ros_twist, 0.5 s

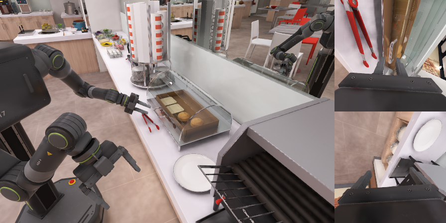R 661 -110 1001, 48 11 -87, 29 92 27, 110. L 456 448 864, 83 34 -44, 34 33 88, 30. Camera 895 -358 1454, -30 78 -55, 93 36 -1

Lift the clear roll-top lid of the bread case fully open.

right_twist: {linear: {x: 0.000, y: 0.000, z: 0.000}, angular: {x: 0.00, y: 0.00, z: 0.00}}
right_gripper: {position: 0.110}
left_twist: {linear: {x: 0.023, y: 0.006, z: -0.010}, angular: {x: 0.00, y: -0.02, z: 0.00}}
left_gripper: {position: 0.027}
